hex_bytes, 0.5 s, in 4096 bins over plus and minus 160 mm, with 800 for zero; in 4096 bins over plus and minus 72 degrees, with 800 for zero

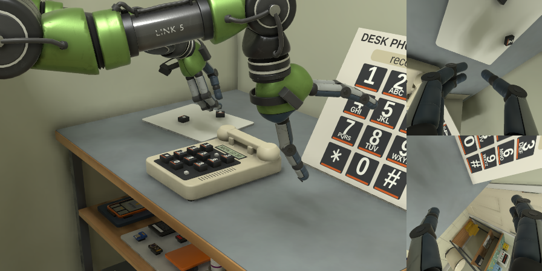R 190 327 847, 71 68 17, 66 -73 15, 126, tips 0 -75 146, 12 74 147, -12 74 147. L 17 411 1319, 44 89 15, 27 -29 92, 25, tips 0 22 146, 12 -20 146, -12 -21 147. Base. Camera 1339, -1 35 93, 100 3 0

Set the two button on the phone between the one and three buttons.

800800800800800800000800800800800800800800800800959BB9A579139D5693CC9800800800800800800800800800800800800
